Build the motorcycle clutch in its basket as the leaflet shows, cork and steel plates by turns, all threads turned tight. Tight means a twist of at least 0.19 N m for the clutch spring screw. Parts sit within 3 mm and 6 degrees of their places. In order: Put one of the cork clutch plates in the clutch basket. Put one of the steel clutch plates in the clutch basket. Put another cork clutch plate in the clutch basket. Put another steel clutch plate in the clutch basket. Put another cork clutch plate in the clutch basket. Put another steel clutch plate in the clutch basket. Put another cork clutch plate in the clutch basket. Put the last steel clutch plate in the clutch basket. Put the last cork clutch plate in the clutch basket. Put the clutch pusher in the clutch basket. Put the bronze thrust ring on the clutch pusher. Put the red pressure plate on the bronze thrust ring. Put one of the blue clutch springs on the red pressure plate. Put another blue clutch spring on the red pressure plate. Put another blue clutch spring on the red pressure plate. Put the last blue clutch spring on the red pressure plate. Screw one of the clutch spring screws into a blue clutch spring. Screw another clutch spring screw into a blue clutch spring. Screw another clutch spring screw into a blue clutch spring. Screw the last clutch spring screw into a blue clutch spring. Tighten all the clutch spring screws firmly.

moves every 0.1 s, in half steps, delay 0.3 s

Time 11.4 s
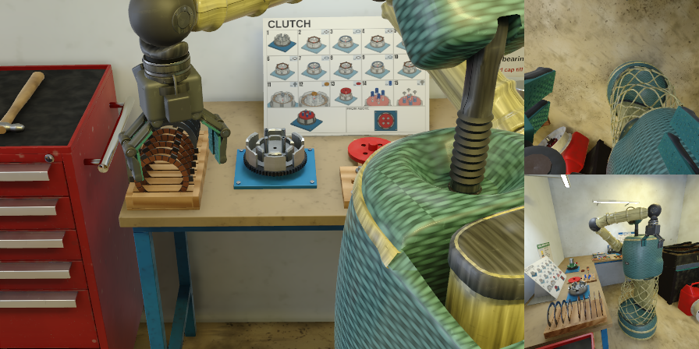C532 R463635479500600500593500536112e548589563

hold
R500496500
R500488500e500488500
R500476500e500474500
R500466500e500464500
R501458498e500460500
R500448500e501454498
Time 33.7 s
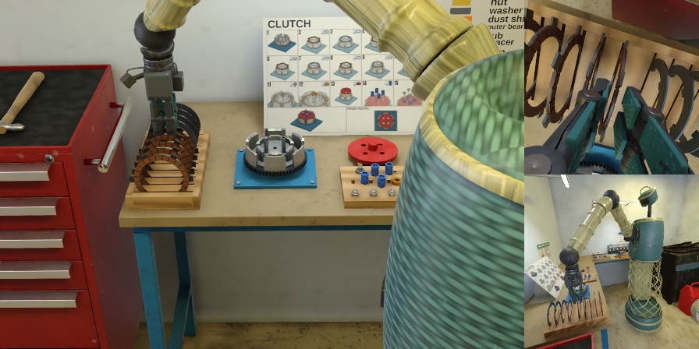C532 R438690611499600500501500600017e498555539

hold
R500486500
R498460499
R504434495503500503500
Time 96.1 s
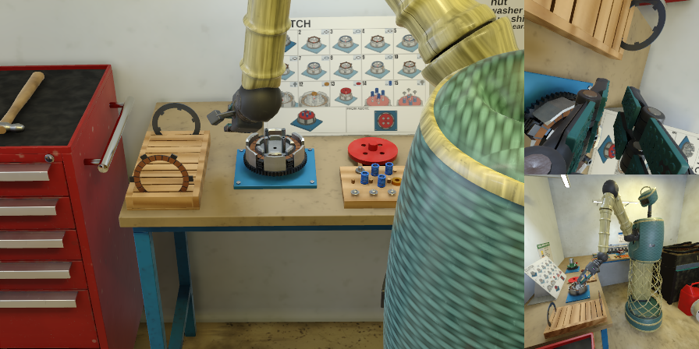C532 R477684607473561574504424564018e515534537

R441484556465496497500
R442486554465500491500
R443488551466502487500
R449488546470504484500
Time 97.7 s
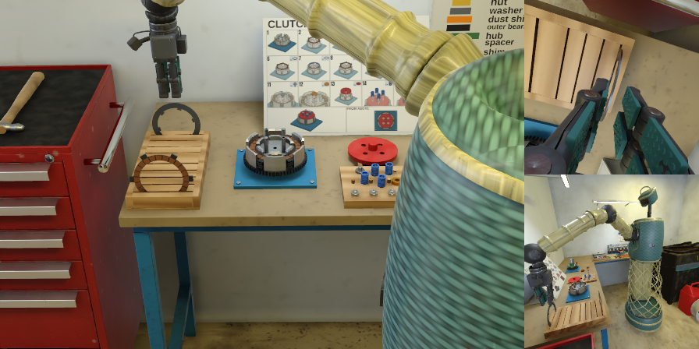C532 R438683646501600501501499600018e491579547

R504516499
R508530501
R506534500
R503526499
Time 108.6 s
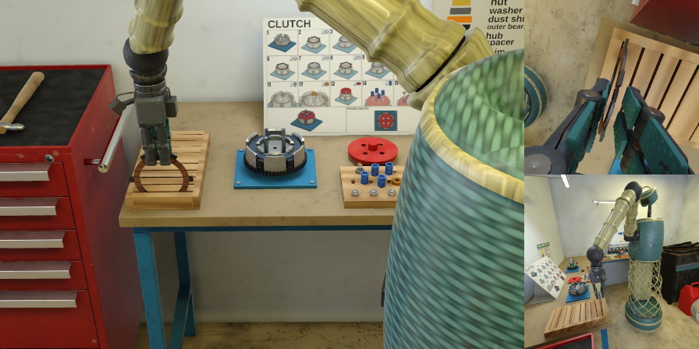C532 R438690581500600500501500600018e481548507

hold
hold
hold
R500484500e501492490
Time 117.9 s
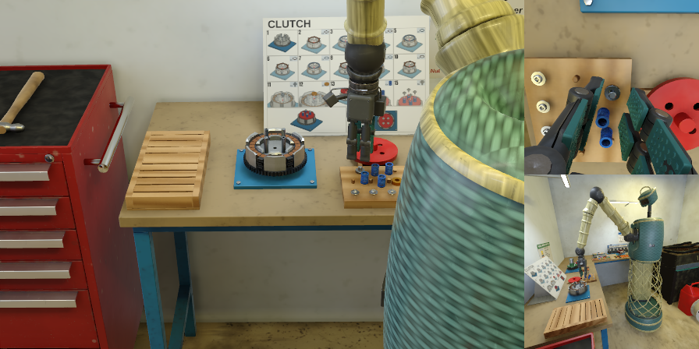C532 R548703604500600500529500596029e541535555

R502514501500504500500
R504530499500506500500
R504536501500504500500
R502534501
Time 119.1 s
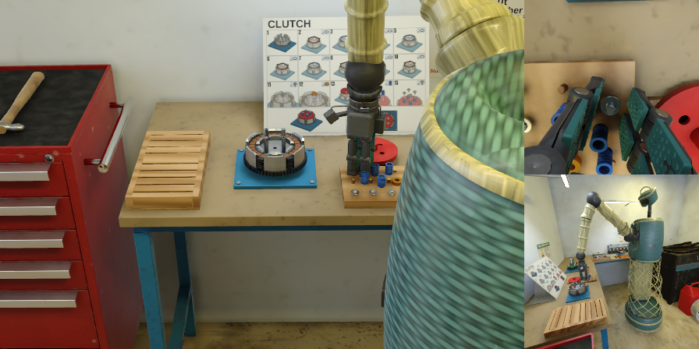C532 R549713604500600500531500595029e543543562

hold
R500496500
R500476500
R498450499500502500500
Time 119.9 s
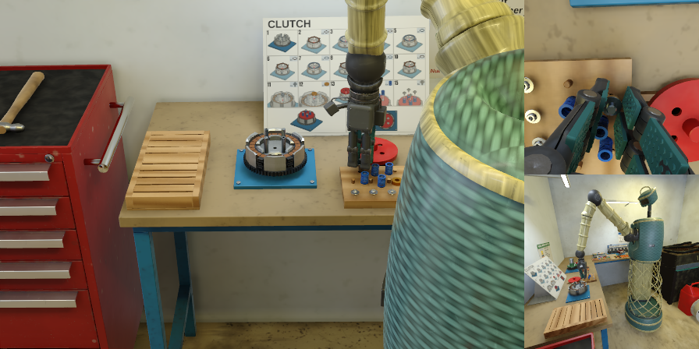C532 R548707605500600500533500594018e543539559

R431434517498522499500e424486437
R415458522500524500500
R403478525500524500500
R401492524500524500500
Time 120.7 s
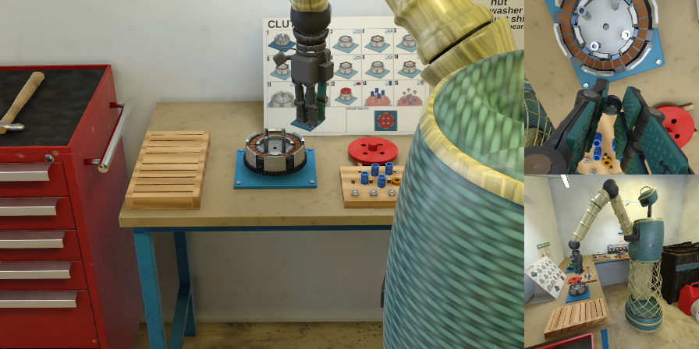C532 R518684612501600500560500580018e514533534

R459518510499510502500
R482532504502506501500
R493536502
R498532499
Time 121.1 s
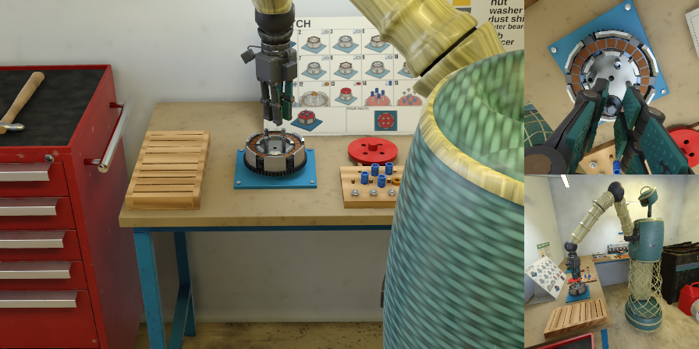C532 R501685616501600499571500571018e500542529

R501518498
hold
R501498498
hold
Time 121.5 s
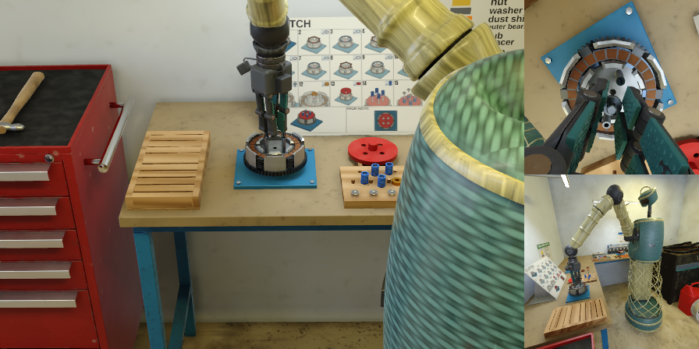C532 R499693616501600500572499569018e497547532

hold
hold
R501498498
R501496496
hold
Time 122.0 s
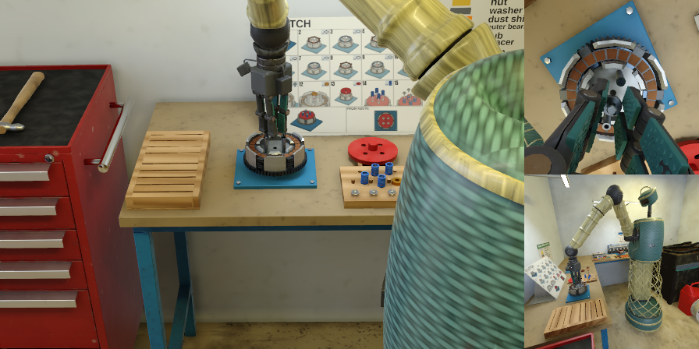C532 R499693616501600500572499569018e497548533

hold
hold
R503500499499498502500
R506502500
hold
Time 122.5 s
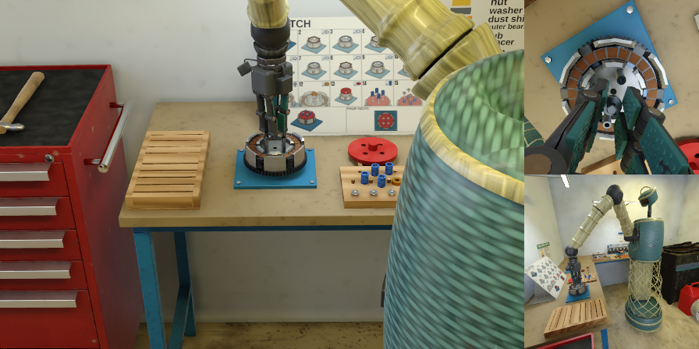C532 R499693616501600500572499569018e498547532

R501502498
R499510497
R501520498
R500526500
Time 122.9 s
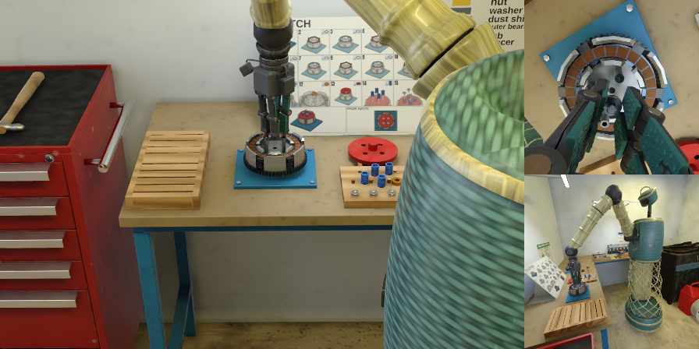C532 R500693616500600500571500570018e499547534

R500524500
R501514498
R501506498
R501502498
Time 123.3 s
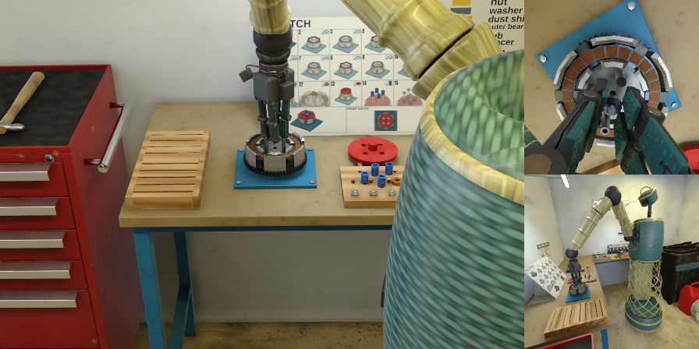C532 R500697616500600500571500570018e499549536

R501502498
R500504500
R500504500
Re492506497
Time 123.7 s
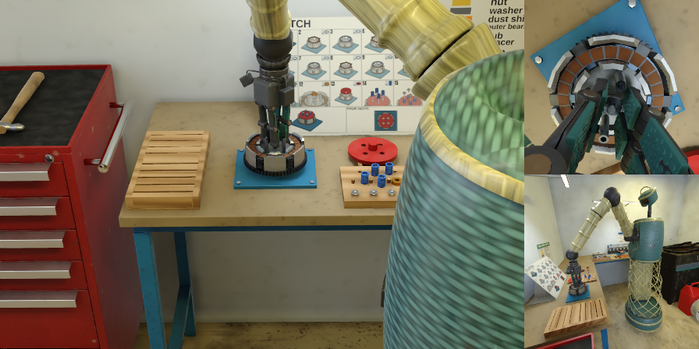C532 R500699616500600500571500570018e499551537

hold
R499498497
hold
R501500498
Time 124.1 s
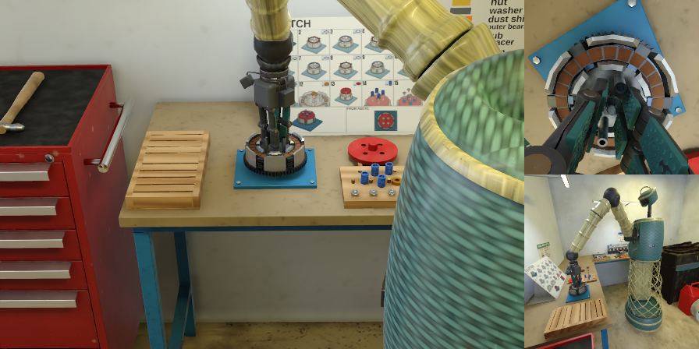C532 R500701616500600500571500570018e498551537

R501510498
R501518498
R501514498
hold
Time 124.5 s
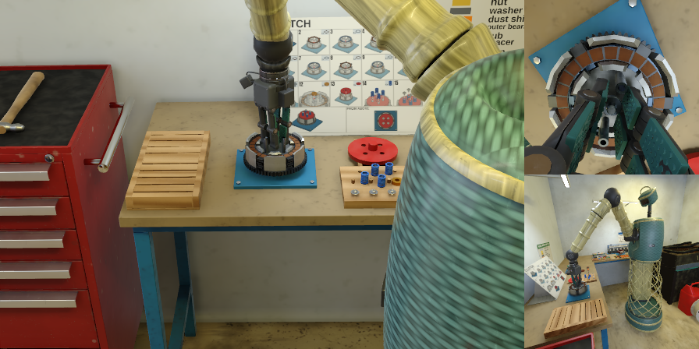C532 R500701616500600500571500570018e498552537

hold
hold
hold
R501500498498498499510
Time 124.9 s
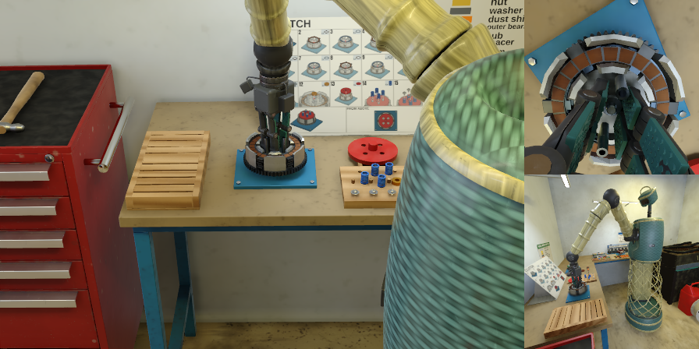C532 R500703616500600500571500570018e498553538

R501500498498498499505
R500498500500500500500
hold
R501494498
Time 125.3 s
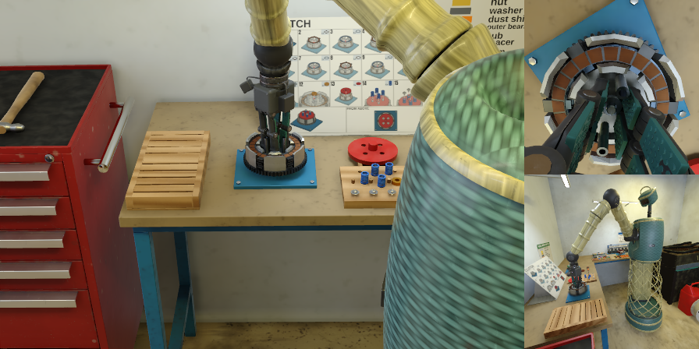C532 R500703616500600500571500571023e498553538

R501472498
R501446498
R499424497
R504420495500504500500e501460460
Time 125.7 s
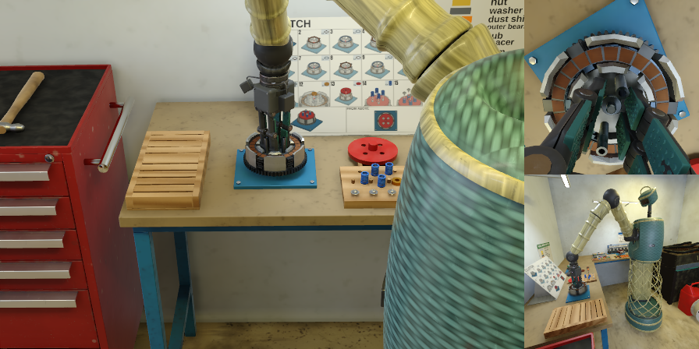C532 R500703616500600500571500571023e498553538

R520444492500516500500
R535476489502530501500
R542496487502536501500
R545500485501536498500
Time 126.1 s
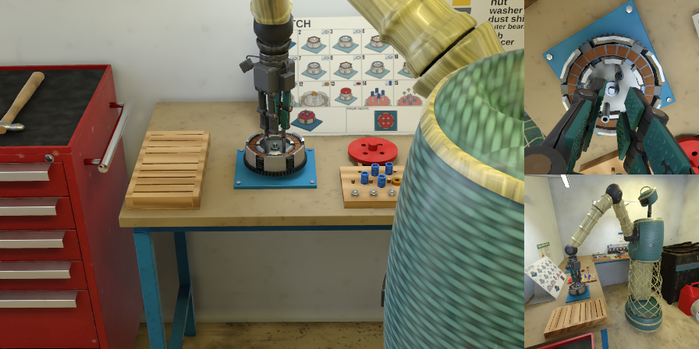C532 R501689616500600500572500570023e499544532

R544500483501536498500
R544500483502538501506e494498492
R544500483502538501500
R543500485503536499500
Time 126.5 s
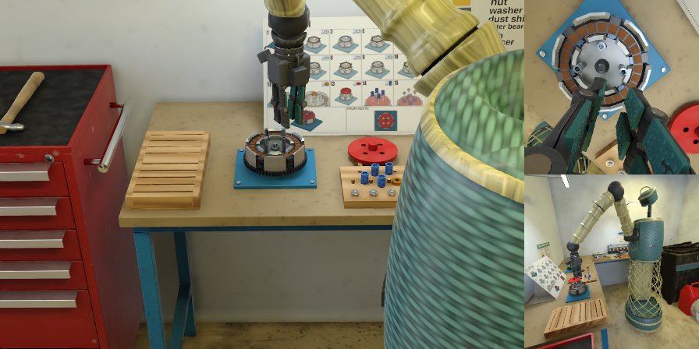C532 R509686613500600501587500550023e500541529

R545500485503536499500
R544502483502538501500
R544500483502538501500
R545500485500536500500e494504498
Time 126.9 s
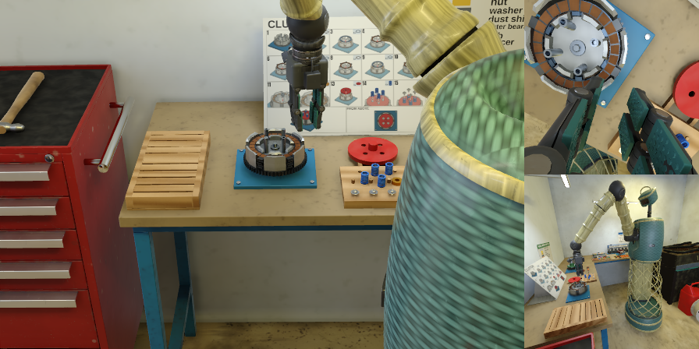C532 R519686610500600503597499523029e499541527

R543502485500536500500e494506498
R544502483500536500500e497504501
R546502484500536500500e499504504
R546504484500536500500e498506506
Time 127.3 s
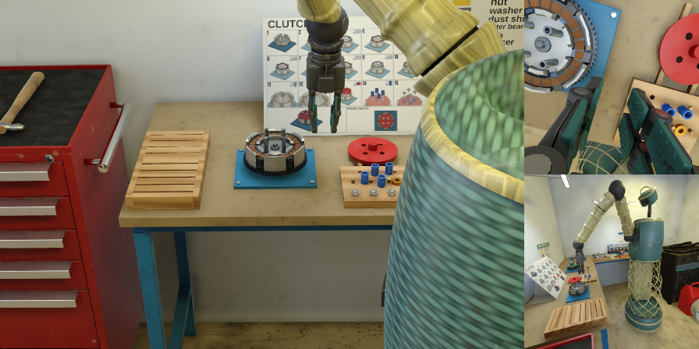C532 R528686607500600504600500498029e500540527

R546504484500538500500
R544504483500538500500
R544504483500536500500
R546506484497536501500
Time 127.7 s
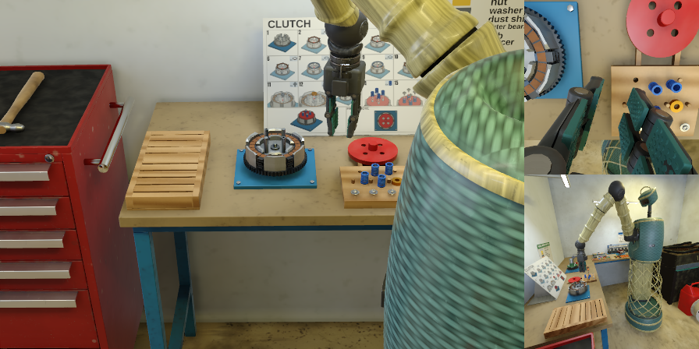C532 R539687603501600504594501467029e500541528

R543506485497536501500e499512515
R543506485498536499500e498514512
R541504484500538500500e504510514
R544504483499536502500e505510516
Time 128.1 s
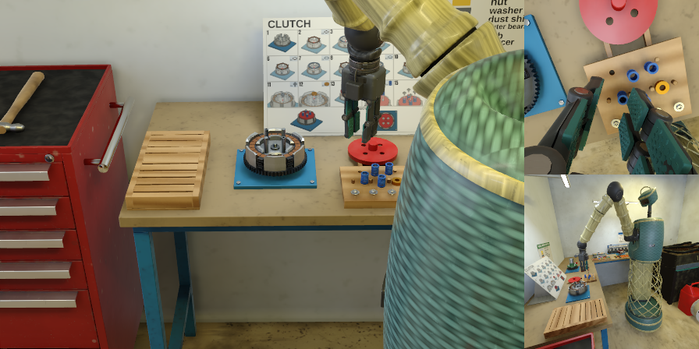C532 R549688599501600503581501442029e501542531

R546504484499536502500e506510519
R543506485497536501500e508510520
R543508485498536499500
R544516483498536499500
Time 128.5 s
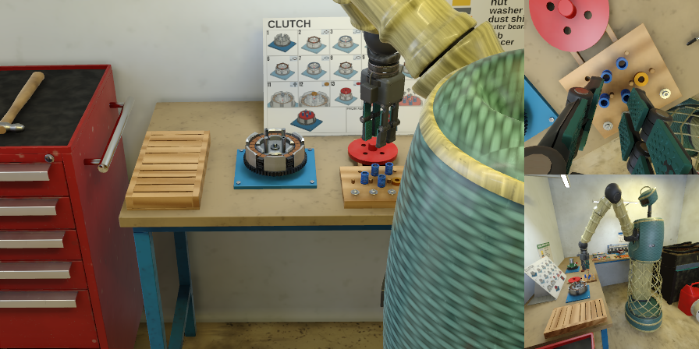C532 R557689597501600502564501423029e502544534

R536536487500530500500
R528558491500524500500e522534549
R516560495500514500500e517534544
R505548497e513526532
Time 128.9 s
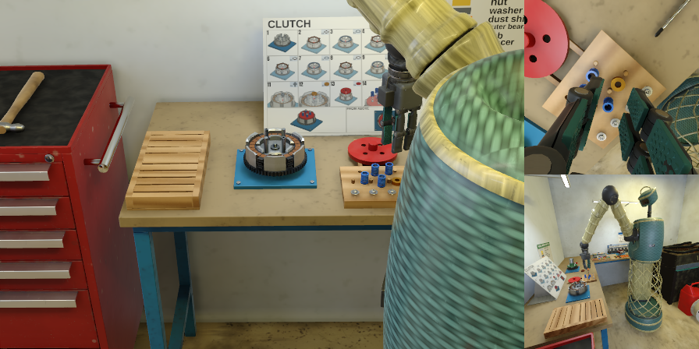C532 R568692593501600500537500407029e504547539

R499524497e507514517
Re503504505
hold
hold
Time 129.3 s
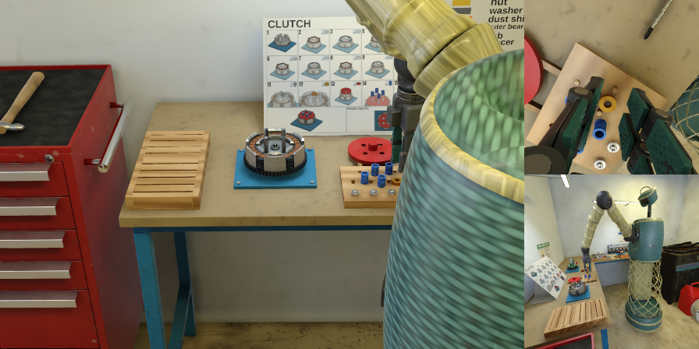C532 R572704592501600500526500403029e508553548

R494502498500510500500
R489504496500520500500
R485504495499526502500
R485506495499528502500e483512494
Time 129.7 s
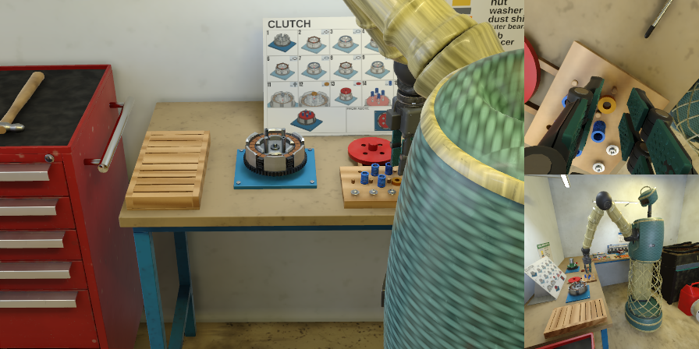C532 R572705591500600500526500404029e509554549

R488516498500522500500e484518499
R490524499500514500500e496518507
R496530499e503518516
R501534498
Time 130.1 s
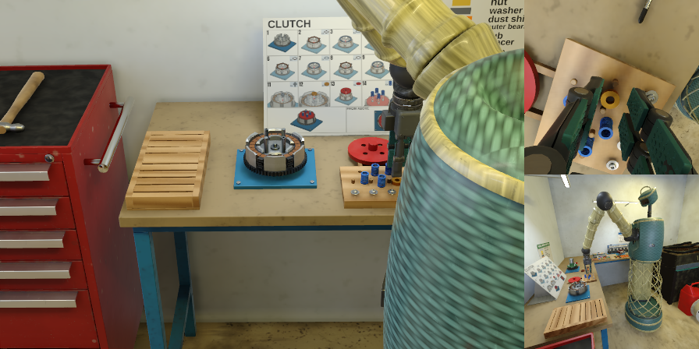C532 R569706591500600500508500400029e506555548

R501522498
hold
R499500497500500500490
R501500498500500500490
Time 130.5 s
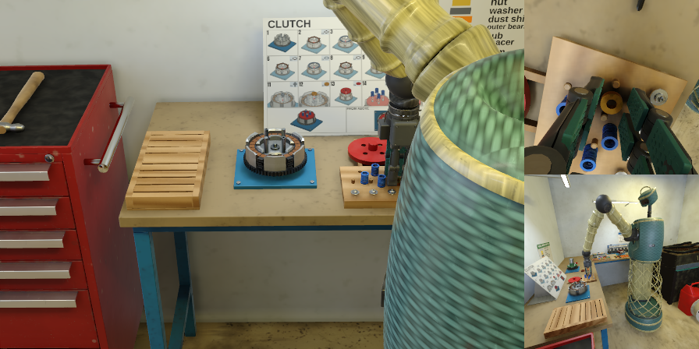C532 R568713591500600500502500400029e506560551

R500500500500500500477
hold
R498496499
R498474499
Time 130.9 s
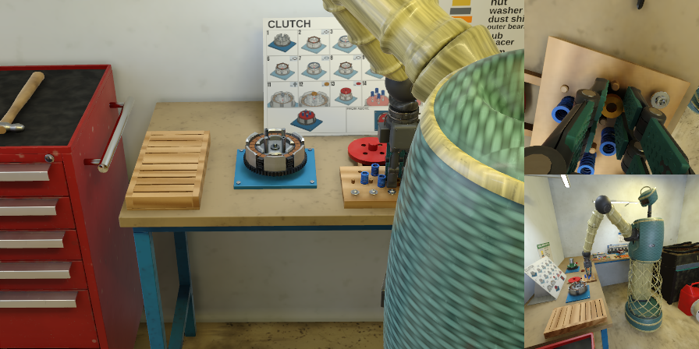C532 R568714590500600500502500400020e506560551

R498446499
R484428503500492500500e478460451
R465420509500484500500e466460436
R448418516500476500500e463460429
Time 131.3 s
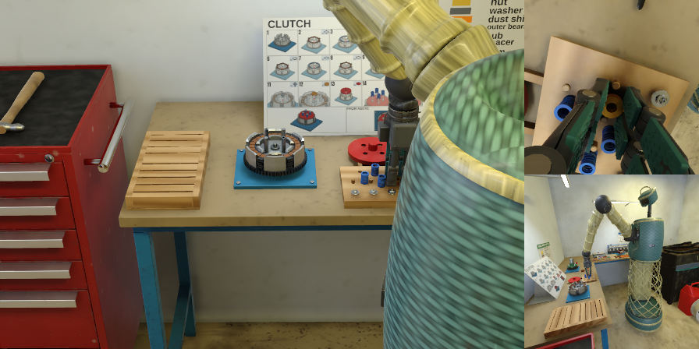C532 R568712591500600500502500400019e506559550

R435426523500472500500e462468430
R423442529500470500500e464482437
R413460534500468500500e466494449
R406480536500470500500e468506462
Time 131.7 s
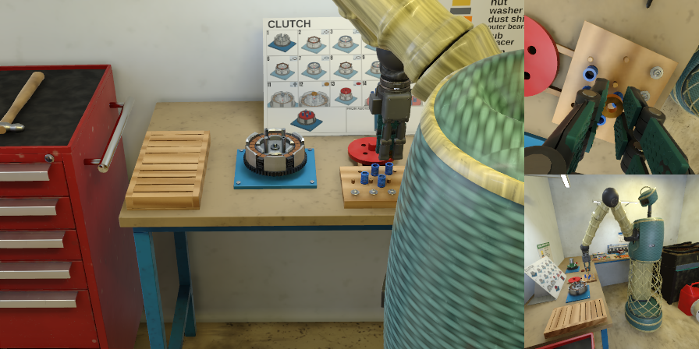C532 R561695593500600500513500401019e500549537

R401494537500472500500e469514473
R401500537499472502500e472518478
R402500535499472502500e477518482
R402498535501472503500e478518484
